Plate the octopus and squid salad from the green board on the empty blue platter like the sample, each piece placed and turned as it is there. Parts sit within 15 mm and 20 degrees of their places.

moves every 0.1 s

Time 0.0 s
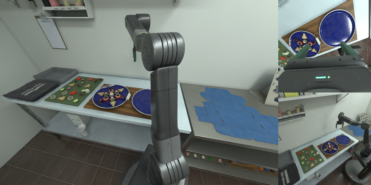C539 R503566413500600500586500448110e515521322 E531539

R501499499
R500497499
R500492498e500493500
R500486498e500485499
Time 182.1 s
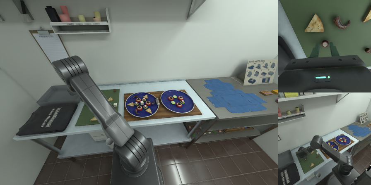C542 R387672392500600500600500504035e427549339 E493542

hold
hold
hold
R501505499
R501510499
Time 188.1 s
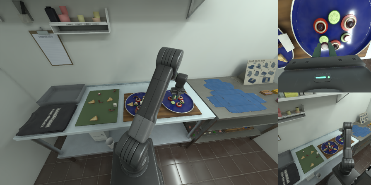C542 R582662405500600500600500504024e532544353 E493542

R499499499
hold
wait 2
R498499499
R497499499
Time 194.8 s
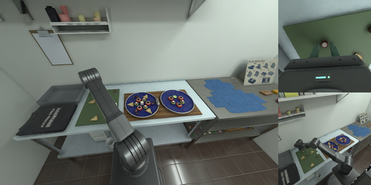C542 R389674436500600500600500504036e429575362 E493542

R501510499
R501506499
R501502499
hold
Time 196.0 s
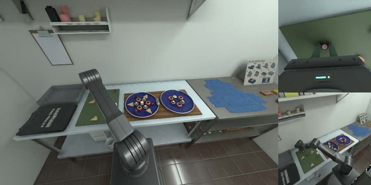C542 R389677436500600500600500504027e429577363 E493542

R502499499500500500497
hold
R501499499500500500497
hold
hold
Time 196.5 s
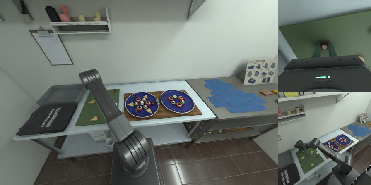C542 R389677436500600500600500504024e429577363 E493542

hold
R501494499
R501486499
R503475499
R508467499
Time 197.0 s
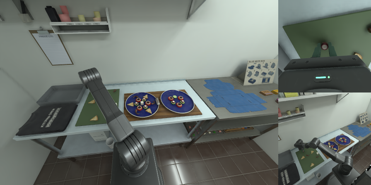C542 R390671436500600500600500504024e430573362 E493542

R523467498
R539472497
R553482497
R560492496
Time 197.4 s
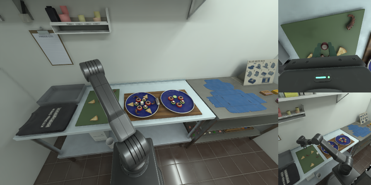C542 R405660435500600500600500504024e439559360 E493542

R562497496
R562498496
R562499495
R562499495
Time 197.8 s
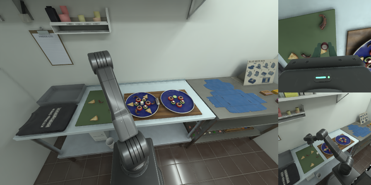C542 R432659434500600500600500504024e453549359 E493542

R562499496
R562499496
R562499495
R562499495
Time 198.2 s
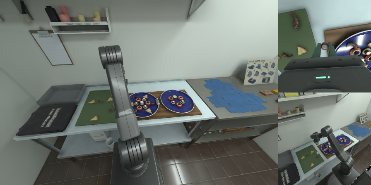C542 R460659432500600500600500504024e467543360 E493542

R562500495
R561500496
R561499496
R561499496
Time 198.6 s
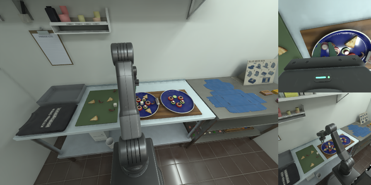C542 R487659431500600500600500504024e481540360 E493542

R561499495
R561499495
R562499496
R561500496
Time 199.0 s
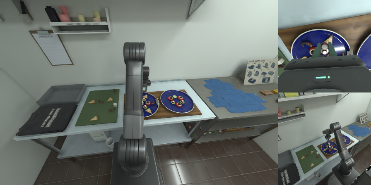C542 R514659429500600500600500504024e495540361 E493542

R561500495
R561499495
R561499495
R561499496
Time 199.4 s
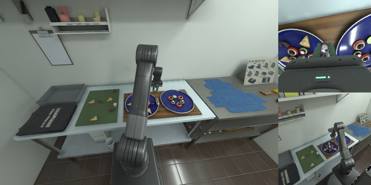C542 R542659428500600500600500504024e510543362 E493542

R560500496
R560501496
R560502495
R559503495
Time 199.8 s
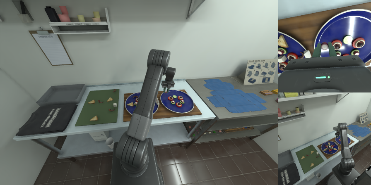C542 R569660426500600500600500504024e524550363 E493542

R553503496
R545503496
R533501497
R521500498
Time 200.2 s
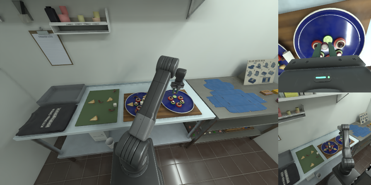C542 R589662425500600500600500504024e536558364 E493542

R510500499
hold
R499499499
hold
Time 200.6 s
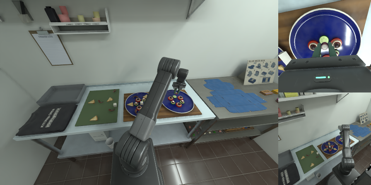C542 R592662425500600500600500504024e537559364 E493542

hold
hold
R498499499
R497499499
hold
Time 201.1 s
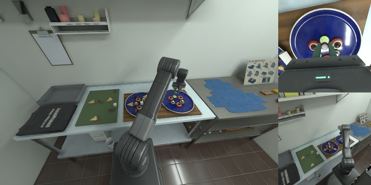C542 R592662425500600500600500504024e537559364 E493542

hold
hold
R499508499
R499517499
R499520500
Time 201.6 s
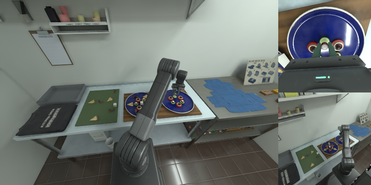C542 R592667425500600500600500504024e538561365 E493542

R500517500
R499512499
R499506498500500500508
R499502499
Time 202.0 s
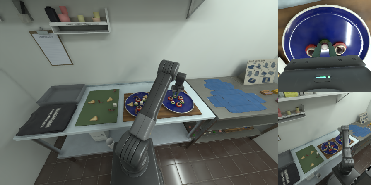C542 R592672425500600500600500504026e538564367 E493542

hold
hold
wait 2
R499493499
R498486498
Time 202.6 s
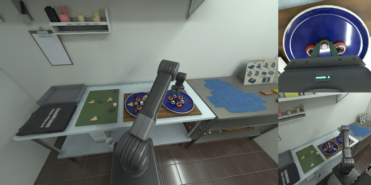C542 R591671425500600500600500504032e538564367 E493542

R493477497
R484471496501500500505
R466474494
R449483491500499500500
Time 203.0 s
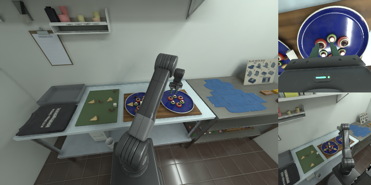C542 R581660423500600501600500504037e532554363 E493542

R439492489
R437497488500499500500
R437499488500498501500
R437499488
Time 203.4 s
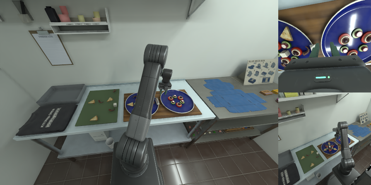C542 R553659419500600501600500507037e518542358 E493542

R437499488500498500500
R437499488500498500500
R437499488500498500500
R437499489500498501500
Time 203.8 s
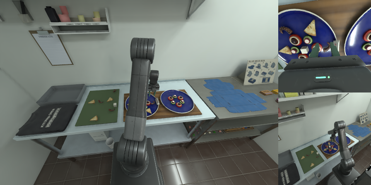C542 R525659413500600501600500510037e502534354 E493542

R437499489500498501500
R437499488
R437499488500498500500
R438499488
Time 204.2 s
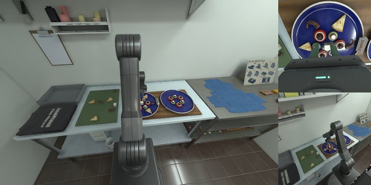C542 R498659409501600501599499512037e488530350 E493542

R438499489500498501500
R438499489
R438499489500498501500
R437500488
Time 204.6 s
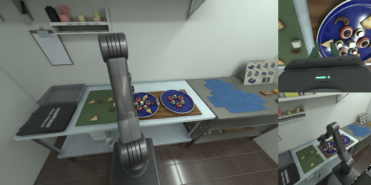C542 R470659404500600501599500515037e474529345 E493542

R437501488500499500500
R440504489
R447510491
R457515493
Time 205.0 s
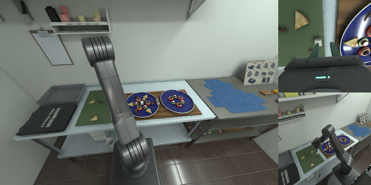C542 R445662399501600501599499515037e460531342 E493542

R474518495
R490518497
R499510499
hold
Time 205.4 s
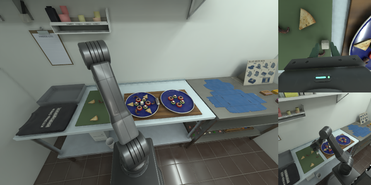C542 R440668398500600500599500515037e454535345 E493542

R501499499
hold
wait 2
R502499500
R503499500
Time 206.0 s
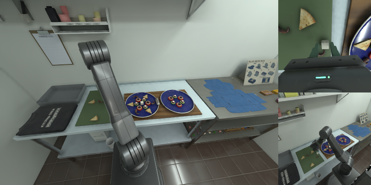C542 R440668399500600500599500515037e454535345 E493542

hold
hold
hold
R502507495500501501500
R502514492500503501500
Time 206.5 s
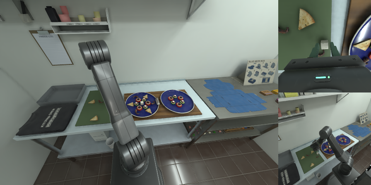C542 R440670398500600500599500515037e454536346 E493542

R502513494
R501508498
R500504499
hold
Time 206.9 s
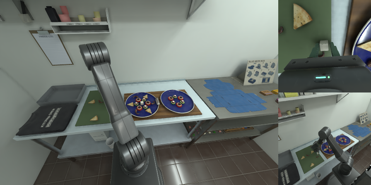C542 R441674397499600500599501513037e453538347 E493542

R501499499
R501499499500500500497
hold
hold
R501499500500500500497
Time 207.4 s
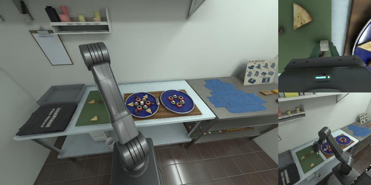C542 R441674397500600500599500513034e453538347 E493542

hold
R501499499500500500497
hold
R501499499500500500497
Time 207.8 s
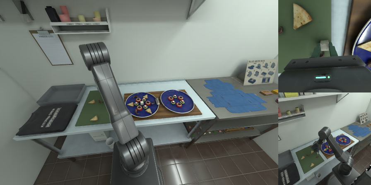C542 R441674397500600500599500513028e453538347 E493542

hold
hold
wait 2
R501493499
R501485499
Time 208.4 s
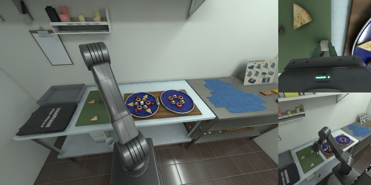C542 R441673397500600500599500513026e453537347 E493542

R503474499
R509467500
R525468502
R543474504
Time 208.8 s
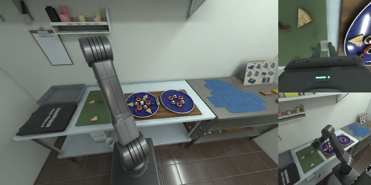C542 R446661397500600500599500513026e460530341 E493542

R555485505
R561494505500501500500
R563498505
R564499505
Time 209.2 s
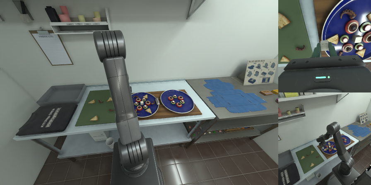C542 R472656400499600500599501512026e474526341 E493542

R563500506500501499500
R563500506
R563500506
R563500505
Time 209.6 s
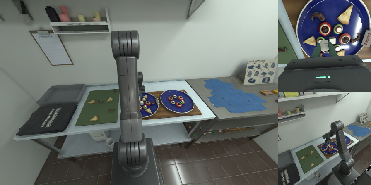C542 R499657403499600500599501511026e488527345 E493542

R563500505500501499500
R563500506
R563500506
R563499505
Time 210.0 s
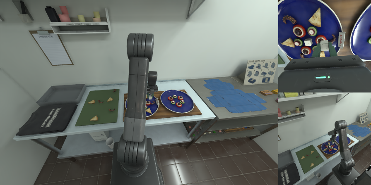C542 R527657406499600500599501510026e502530348 E493542

R562500505500501500500
R562500506
R562501506500501499500
R562502505
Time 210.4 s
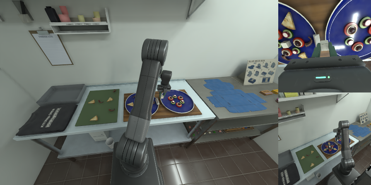C542 R555657409499600500600501509026e517536352 E493542

R561503505
R560505505501501499500
R554505505
R546505504
